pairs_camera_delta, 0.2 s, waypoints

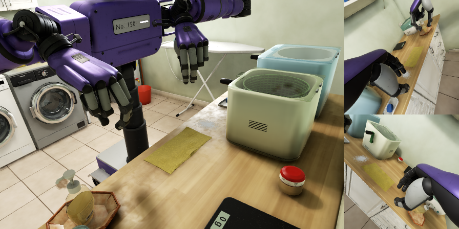R -189 16 728, 16 89 43, 89 6 -45, 43, tips 26 47 218, 41 117 219, 11 116 219, -17 70 116, -38 68 104. L 68 -173 1049, 10 94 34, -16 -32 93, 50, tips 26 -44 217, 42 -120 219, 11 -120 219, -17 -70 116, -38 -68 104. Camera 515, -7 -88 -47

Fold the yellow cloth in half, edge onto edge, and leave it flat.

R: position x=-1 y=+1 z=+0 rotation rx=+0.2 ry=-0.9 rz=+1.2 grip=-1 thumb thumb_x=+0 thumb_y=+0 thumb_z=+0 index index_x=+0 index_y=+0 index_z=+0 middle middle_x=+0 middle_y=+0 middle_z=+0 ring ring_x=+0 ring_y=+0 ring_z=+0 little little_x=+1 little_y=+0 little_z=+0 | L: position x=+2 y=-4 z=+6 rotation rx=+1.7 ry=+0.3 rz=+0.6 grip=+1 thumb thumb_x=+0 thumb_y=+0 thumb_z=+0 index index_x=+0 index_y=+0 index_z=+0 middle middle_x=+0 middle_y=+0 middle_z=-1 ring ring_x=+0 ring_y=+0 ring_z=+0 little little_x=+0 little_y=+0 little_z=+0
